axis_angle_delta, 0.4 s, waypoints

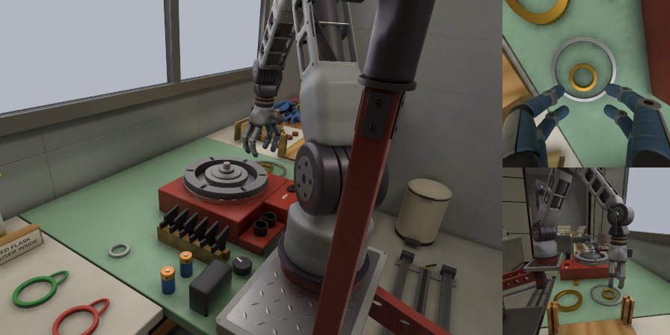R 658 -384 72, 0 0 -100, 32 95 0, 60, tips 18 -39 147, 18 36 146, -18 36 147, -18 -36 146. Base. Camera 182 518 486, 44 -79 -43, -85 -52 6

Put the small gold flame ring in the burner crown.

position: 0.1 -0.9 -2.1; rotation: 0.00 0.00 -1.00 1.5; gripper: 6.5; thumb: 0.0 -0.1 0.0; index: 0.0 0.4 0.0; middle: 0.0 0.4 0.0; ring: 0.0 -0.4 0.0
base: 0.0 0.0 0.0
